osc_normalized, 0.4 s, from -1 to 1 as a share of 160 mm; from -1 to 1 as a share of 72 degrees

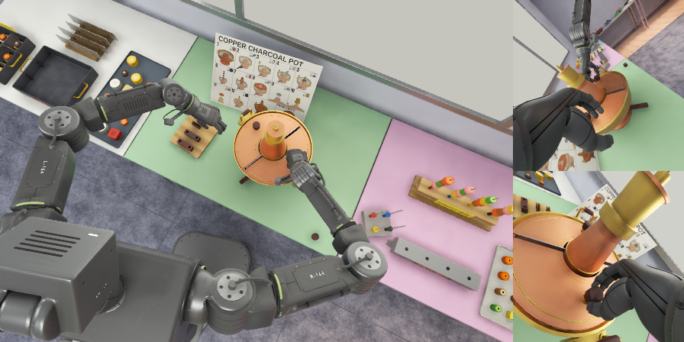R 498 -296 188, -2 -1 -100, 95 30 -2, 20, tips 11 22 104, 20 55 105, 5 55 105, -8 34 50, -18 33 45. L 542 -11 263, -1 -9 -100, 8 99 -9, 37, tips 13 -15 104, 20 -64 105, 6 -65 105, -8 -33 55, -18 -33 50. Base. Camera 173 -245 1228, 26 6 -96, 22 -98 0

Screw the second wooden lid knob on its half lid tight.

[0.003, 0.002, 0.002, 0.003, -0.013, -0.574, 0.87, 0.000, 0.000, 0.000, 0.000, 0.000, 0.000, 0.000, 0.000, 0.000, 0.001, 0.006, -0.010, -0.001, 0.006, -0.003, -0.002, 0.000, 0.001, 0.000, 0.000, 0.000, 0.08, 0.000, 0.000, 0.000, 0.000, 0.000, 0.000, 0.000, 0.000, 0.000, 0.000, 0.000, 0.000, 0.000, 0.000, 0.000, 0.000, 0.000, 0.000]
